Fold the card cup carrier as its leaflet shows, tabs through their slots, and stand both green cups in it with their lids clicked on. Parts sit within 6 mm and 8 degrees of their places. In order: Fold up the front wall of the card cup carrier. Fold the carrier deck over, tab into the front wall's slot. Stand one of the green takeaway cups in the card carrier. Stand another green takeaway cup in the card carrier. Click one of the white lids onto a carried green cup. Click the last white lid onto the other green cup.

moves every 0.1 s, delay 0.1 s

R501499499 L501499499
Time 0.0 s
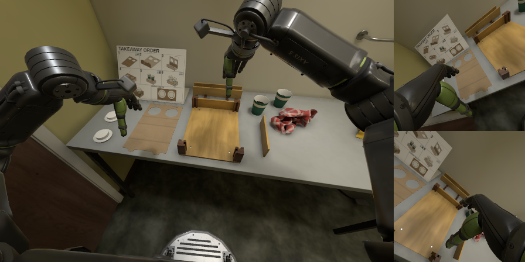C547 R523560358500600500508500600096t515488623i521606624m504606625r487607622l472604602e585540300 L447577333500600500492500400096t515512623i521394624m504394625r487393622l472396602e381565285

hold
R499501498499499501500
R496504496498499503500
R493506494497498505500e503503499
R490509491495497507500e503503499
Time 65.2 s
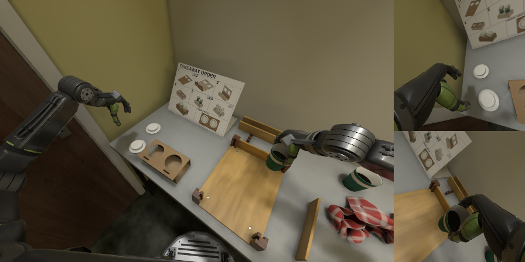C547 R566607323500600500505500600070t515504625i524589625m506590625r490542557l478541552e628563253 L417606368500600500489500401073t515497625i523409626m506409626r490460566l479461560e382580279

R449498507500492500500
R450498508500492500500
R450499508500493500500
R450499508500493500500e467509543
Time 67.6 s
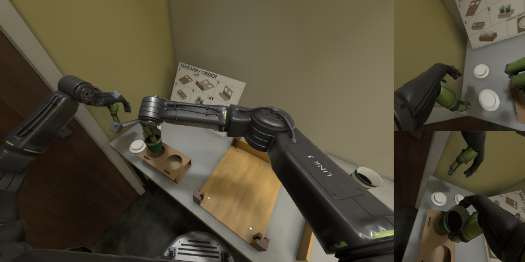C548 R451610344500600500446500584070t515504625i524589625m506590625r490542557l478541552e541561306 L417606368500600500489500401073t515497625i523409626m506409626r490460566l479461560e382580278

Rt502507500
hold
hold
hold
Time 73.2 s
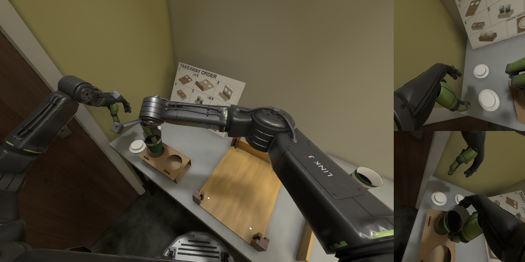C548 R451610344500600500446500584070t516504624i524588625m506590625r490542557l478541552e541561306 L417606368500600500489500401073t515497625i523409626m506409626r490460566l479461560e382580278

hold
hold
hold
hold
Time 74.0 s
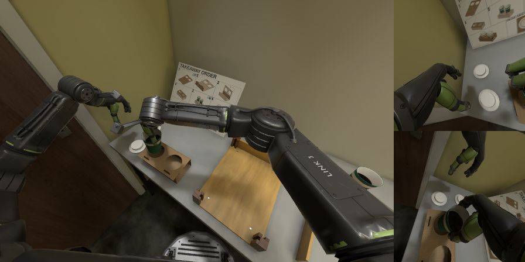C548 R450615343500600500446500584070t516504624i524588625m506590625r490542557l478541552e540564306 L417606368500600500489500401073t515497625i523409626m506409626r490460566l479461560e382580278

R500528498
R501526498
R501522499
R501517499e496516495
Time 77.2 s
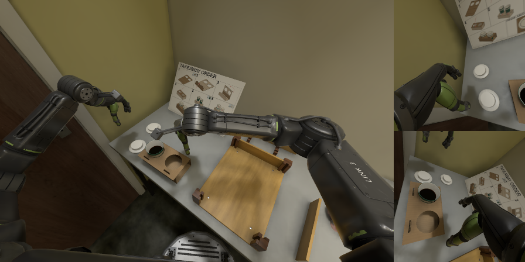C548 R492611336499600501468499595096t515490623i524604625m506604625r490540566l479539559e578568303 L417606368500600500489500401073t515497625i523409626m506409626r490460566l479461560e382580278

R553500491499508500500i500499500
R552499490499508499500
R552499490499509499500
R552499490500509500500
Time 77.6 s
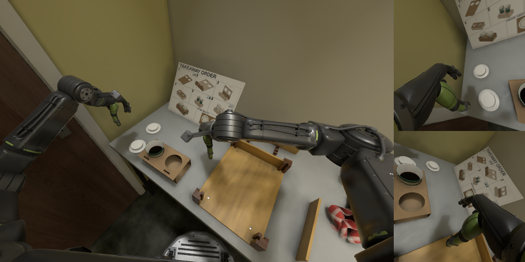C547 R512611333500600500479500598096t515490623i524603625m506603625r490540566l479539559e596567294 L417606368500600500489500401073t515497625i523409626m506409626r490460566l479461560e382580278

R553499491500508500500e540493470
R553499491500508500500
R552499491500509500500
R552499490499509500500
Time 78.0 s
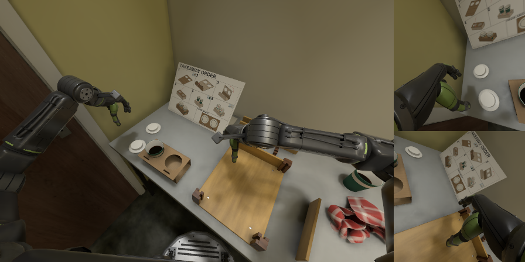C547 R535611330499600501492499600096t515490623i524603625m506603625r490540566l479539559e614565279 L417606368500600500489500401073t515497625i523409626m506409626r490460566l479461560e382580278

R552499491499508499500t500501501m500499500
R552500491500508499500
R552499491500508500500
R552499490500508500500
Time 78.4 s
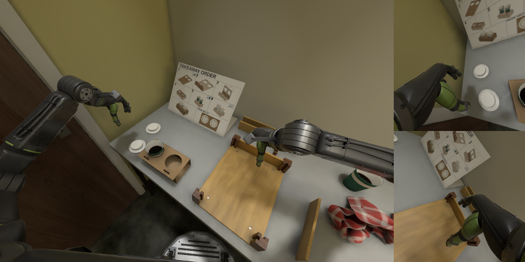C547 R558611326500600500505500600096t515491624i524603625m506603625r490540566l479539559e626562259 L417606368500600500489500401073t515497625i523409626m506409626r490460566l479461560e382580278

R552499490500509500500i500499500
R552499491500509500500
R552499492500509500500
R552499491500508500500
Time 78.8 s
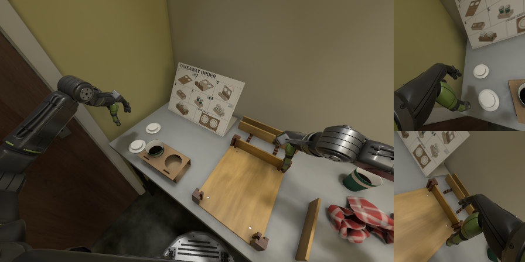C547 R584611322499600500520500598096t515491624i524602625m506603625r490540566l479539559e631557240 L417606368500600500489500401073t515497625i523409626m506409626r490460566l479461560e381580279

R552499491500508500500
R551499491500509499500
R551499491500509499500
R551498491500508500500
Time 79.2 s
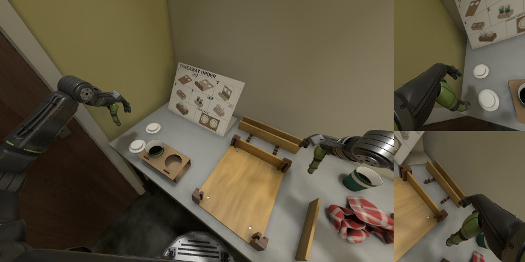C547 R604611319500600500531500595096t515491624i524602625m506603625r490540566l479539559e632552226 L417606368500600500489500401073t515497625i523409626m506409626r490460566l479461560e381580279

R552498491500508500500m500499500
R552499491500509500500e499496482
R552499491501509500500e499499485
R551499491501509499500t500501500
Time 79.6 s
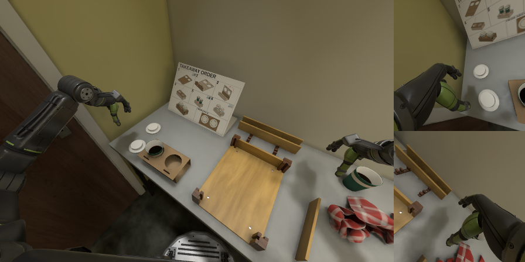C547 R627611315499600500543501590096t515491624i524602625m506602625r490540566l479539559e631549217 L417605368500600500489500401073t515497625i523409626m506409626r490460566l479461560e381580279

R551499490500509499500i500499500
R550500490499508500500
R547501492500507500500
R537510493500506499500
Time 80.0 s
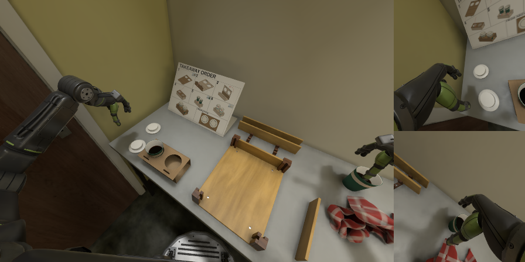C547 R650611312499600500554501584094t515492624i524601625m506602625r490540566l479539559e631549216 L417606368500600500489500401073t515497625i523409626m506409626r490460566l479461560e381580279

R525519495500505499500
R513521497
R503519499
R499511499
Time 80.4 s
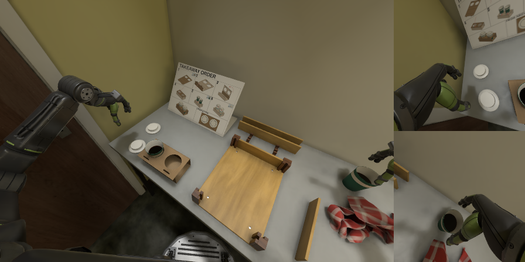C547 R660619310499600500559501581094t515492624i524601625m506602625r490540566l479539559e631550218 L417606368500600500489500401073t515497625i523409626m506409626r490460566l479461560e381580279

hold
hold
hold
hold
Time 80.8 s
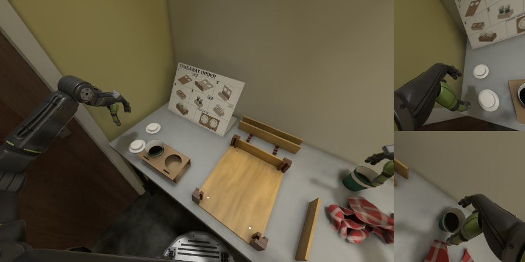C547 R660621310500600500559500581094t515492624i524601625m506602625r490540566l479539559e631550218 L417605368500600500489500401073t515497625i523409626m506409626r490460566l479461560e381580279

hold
R498498500
hold
hold
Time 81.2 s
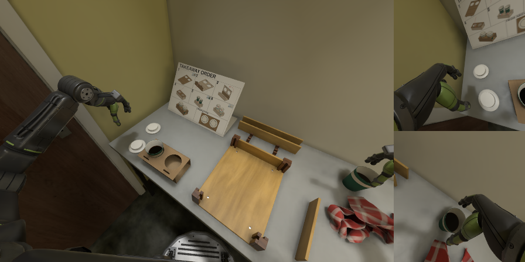C547 R659621310500600500559500581094t515492624i524601625m506602625r490540566l479539559e631550218 L417606368500600500489500401073t515497625i523409626m506409626r490460566l479461560e381580279

hold
R507502502
R513507504
R509512502
